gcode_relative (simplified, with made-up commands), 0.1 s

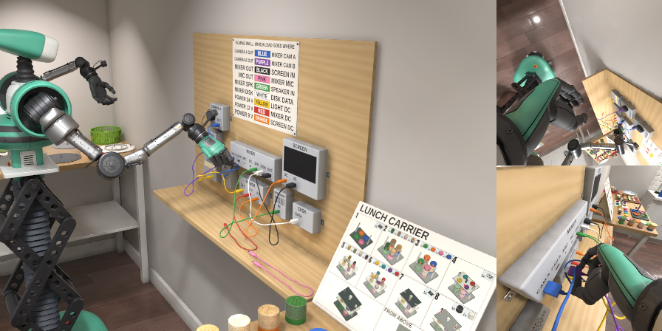R 617 -440 215, 51 -2 -86, 0 -100 2, 8, tips 17 31 107, 18 62 109, 6 45 62, -10 43 55, -22 42 50. L 406 253 408, 35 -91 -21, -10 -25 96, 20, tips 15 -29 124, 21 -64 125, 4 -65 125, -12 -65 122, -28 -67 109. Base. Camera -285 -2025 737, 51 82 -28, 85 -53 1

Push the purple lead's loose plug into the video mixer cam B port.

T1 G91 G1 X3.1 Y-0.5 Z-0.1 A0.2 B-0.7 C0.6 S0.0
T2 G91 G1 X0.0 Y0.0 Z0.0 A0.0 B0.0 C0.0 S20.3
